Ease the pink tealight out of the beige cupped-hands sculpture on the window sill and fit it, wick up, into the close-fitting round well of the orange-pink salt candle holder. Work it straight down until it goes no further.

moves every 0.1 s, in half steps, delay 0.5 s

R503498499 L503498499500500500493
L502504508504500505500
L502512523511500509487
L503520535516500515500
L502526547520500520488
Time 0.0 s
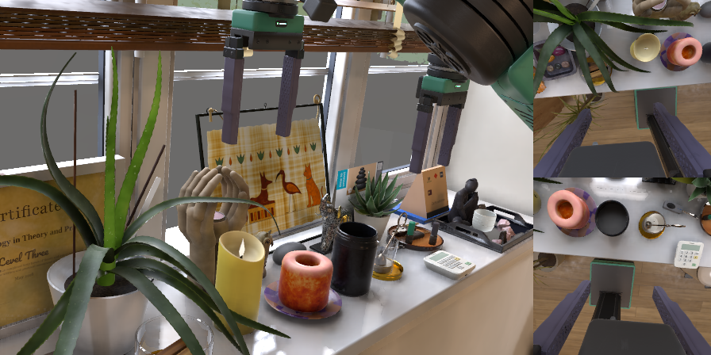C518 R572565475500600500571500570080e641517492 L500546422500600500571500570080e538502359

L500530555523498523500
L500532558525498524488
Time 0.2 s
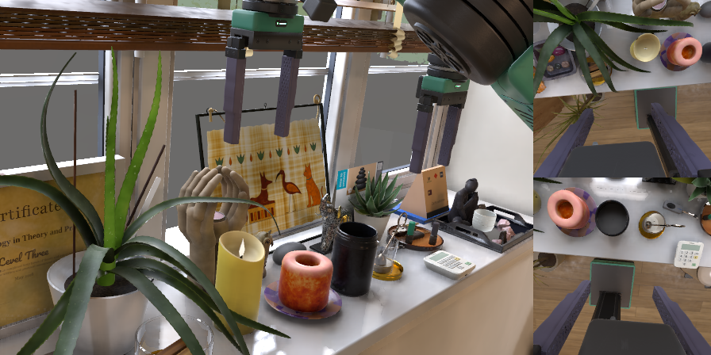C518 R572565475500600500571500570080e641517492 L500547422498600501571500570073e538502359

R503500499 L500532558525500524500
L500530558525500524488
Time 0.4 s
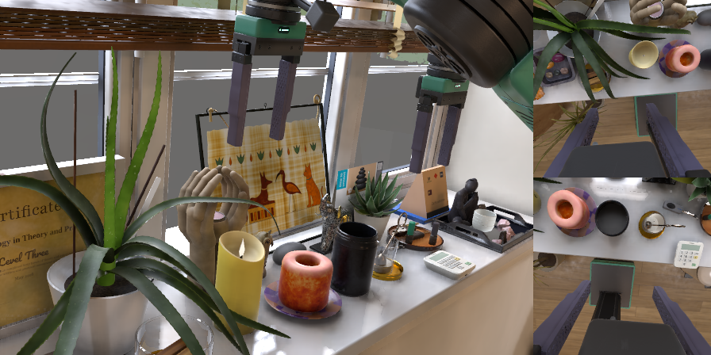C518 R572565475500600500571500570080e641517492 L500548425495600505571500570061e538502358

L500532558525498524500
L500532558525498524489
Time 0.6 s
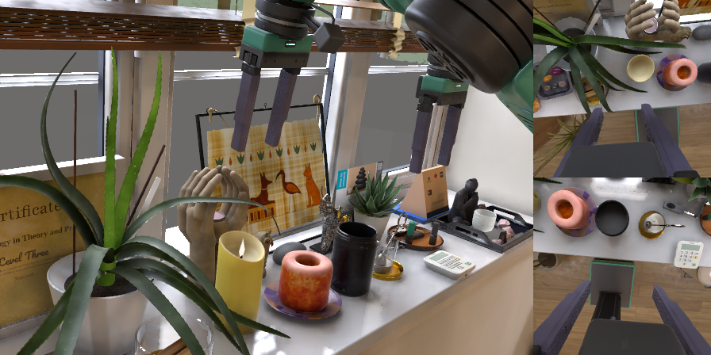C518 R572565475500600500571500570080e641517492 L499552431487598512571501570049e538503356

L501530556525500524500
L501530553525500521495
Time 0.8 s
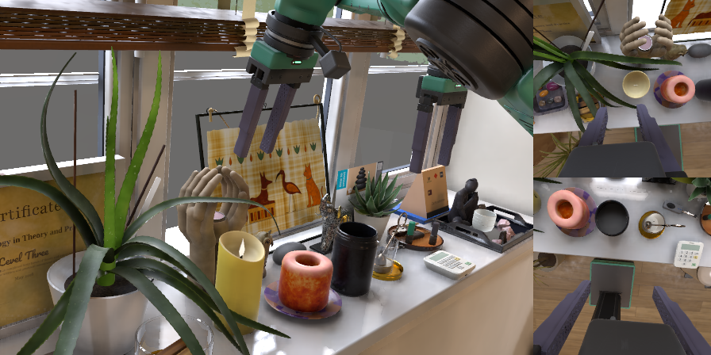C518 R572565475500600500571500570080e641517492 L499555437478595521571501571037e538504355

L500526543520500518500
L501518532515500514500
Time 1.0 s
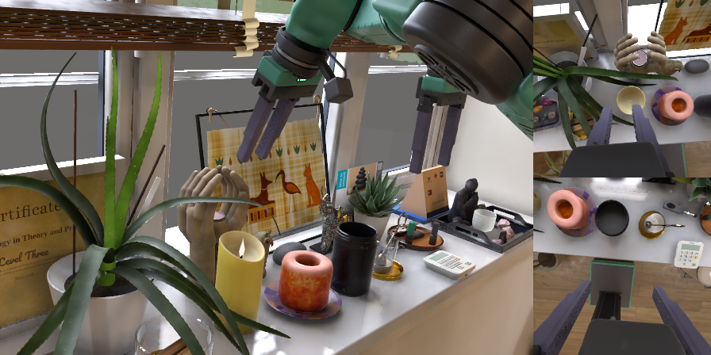C518 R572565475500600500571500570080e641518492 L498560445467589531570501571025e537505354

L502510518511500509500
hold
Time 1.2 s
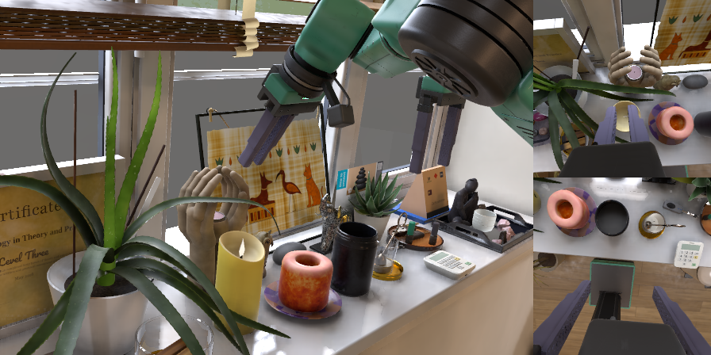C518 R572565475500600500571500570080e641518492 L498563452460583538570501572014e537506355

L503498499
hold
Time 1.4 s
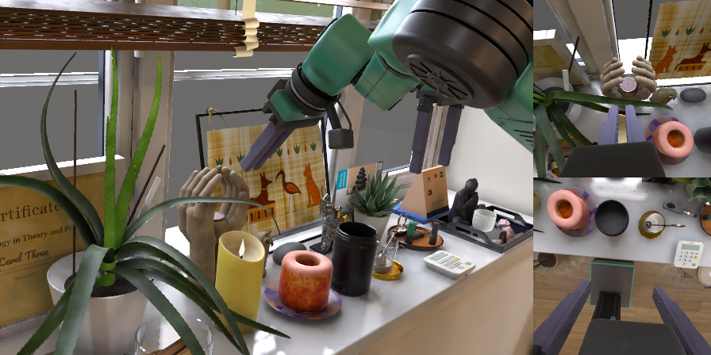C518 R572565475500600500571500570080e641518492 L498567457454577544570500572008e536507357

hold
hold
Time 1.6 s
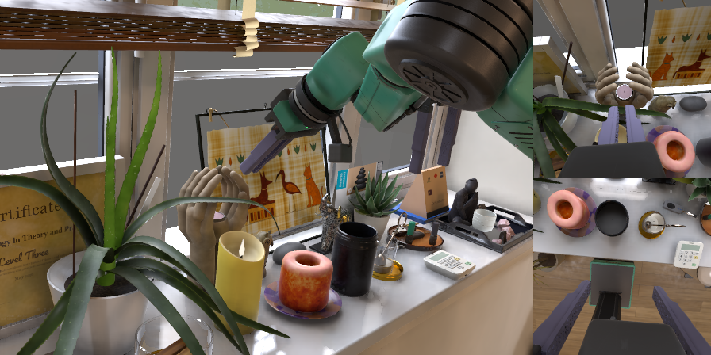C518 R572565475500600500571500570080e641518492 L498568459451574547570500572008e535508358

hold
L504496498
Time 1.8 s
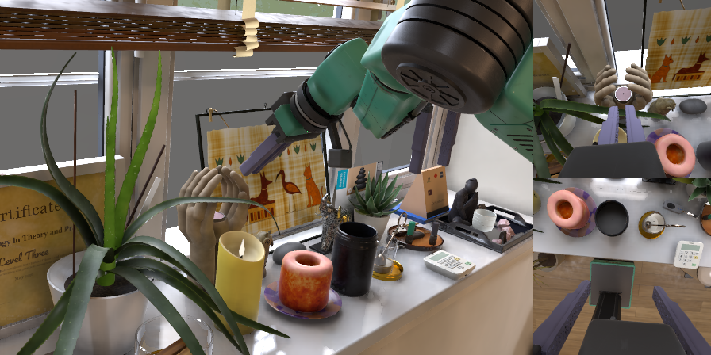C518 R572565475500600500571500570080e641517492 L498568459451573547570500572008e535508358

hold
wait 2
L500502500
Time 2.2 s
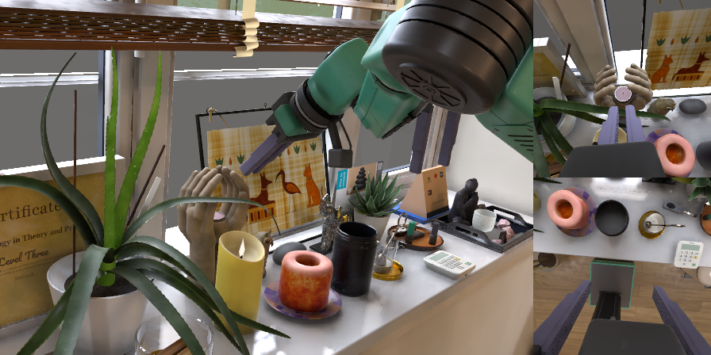C518 R572565475500600500571500570080e641518492 L498568459451573548570500572008e535508358

L492514509
L482528520500502500500
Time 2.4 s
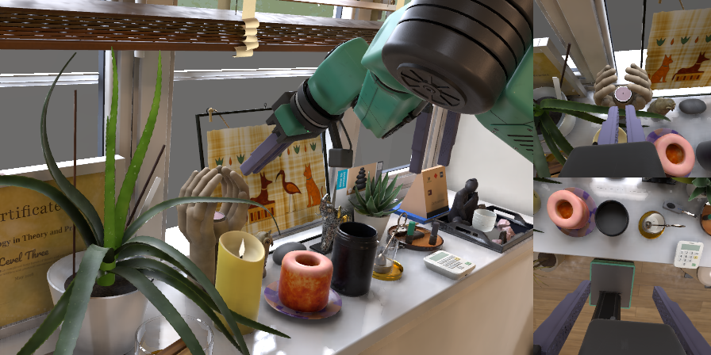C518 R572565475500600500571500570080e641518492 L498568459451573547570500572008e535508358

L474538528
L473544530
L475542527
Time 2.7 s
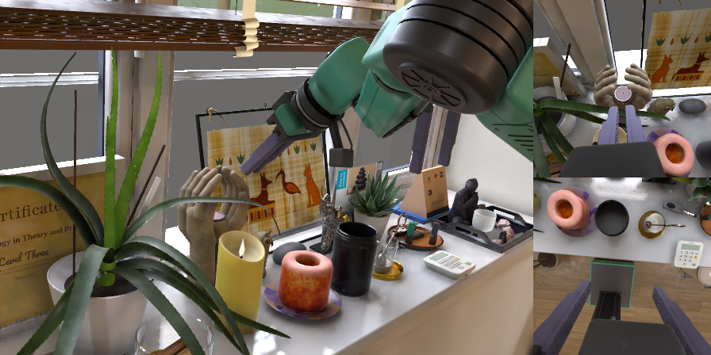C518 R572565475500600500571500570080e641518492 L498568459451573548570500572008e535508358

L477538523
L478536522
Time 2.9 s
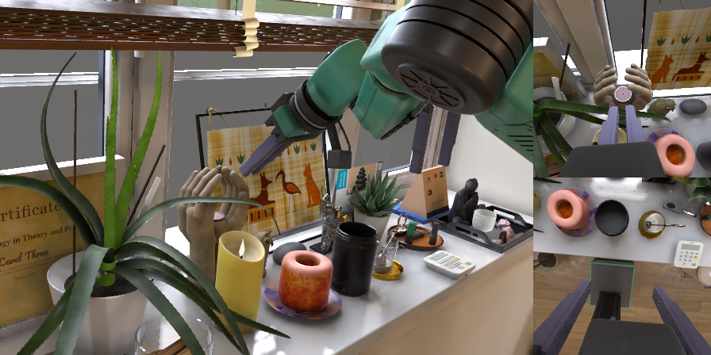C518 R572565475500600500571500570080e641518492 L497569460451573548570500572008e534508359

L482536520
L483532518
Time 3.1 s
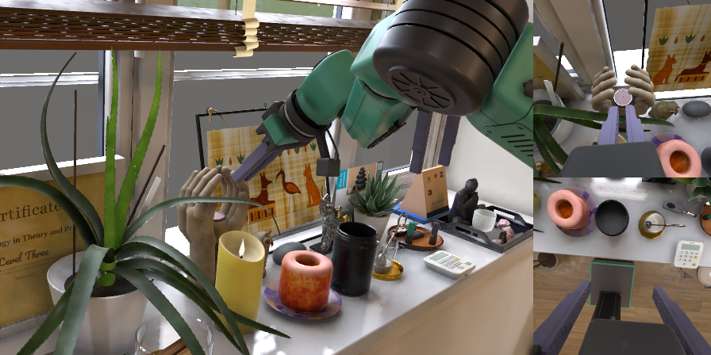C518 R572565475500600500571500570080e641518492 L494574463452573548570500571008e533509363

L486526515
L493514507
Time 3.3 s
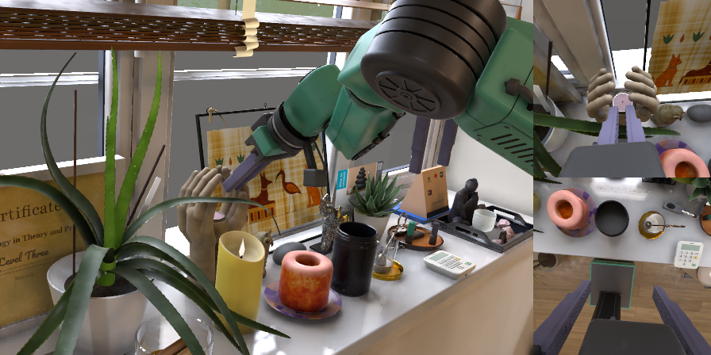C518 R572565475500600500571500570080e641517492 L491579466452574548570500571008e532511367

hold
hold
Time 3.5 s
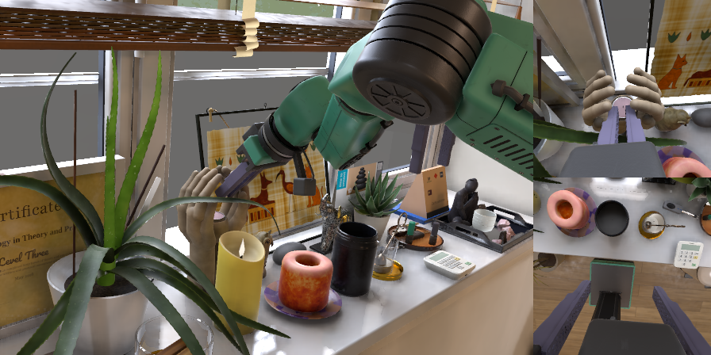C518 R572565475500600500571500570080e641517492 L488584469452573548570500571008e531515373

hold
hold
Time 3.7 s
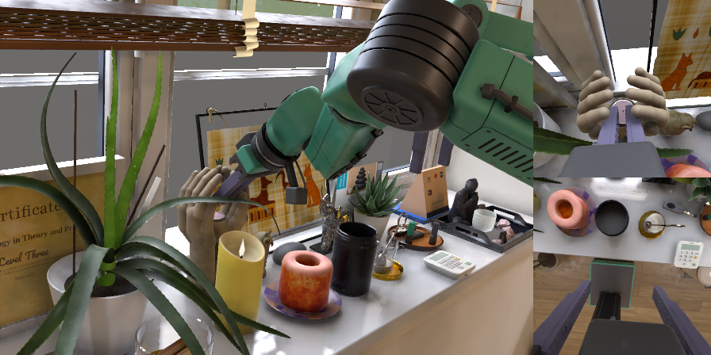C518 R572565475500600500571500570080e641517492 L486587471452573548570500571008e531516374

hold
L501504503
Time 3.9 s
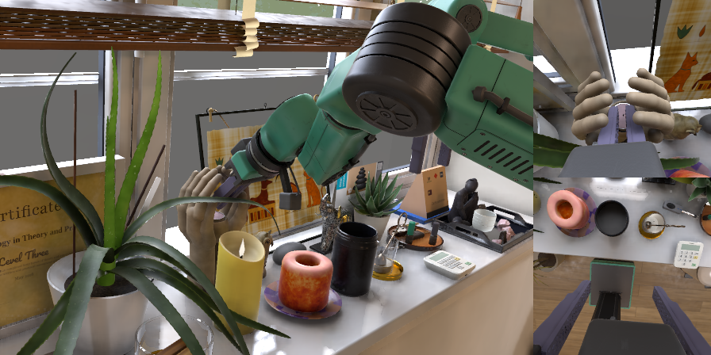C518 R572565475500600500571500570080e641517492 L485589472452573548570500571008e531517376

L499508504
L498508503499498502500
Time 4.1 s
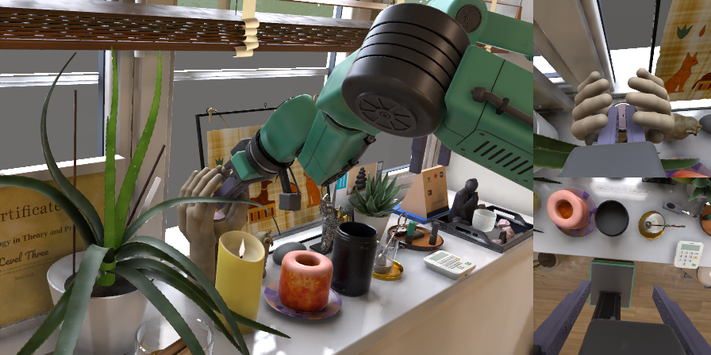C518 R572565475500600500571500570080e641517492 L485589472452573548570500571008e531517376

L499506502
L502504501
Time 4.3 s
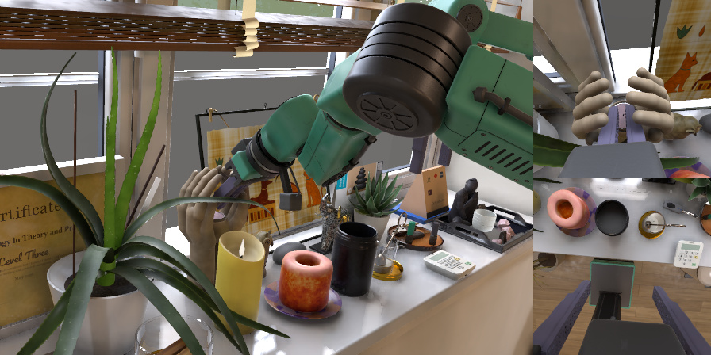C518 R572565475500600500571500570080e641517492 L485589472452573548570500571008e531517376

hold
hold
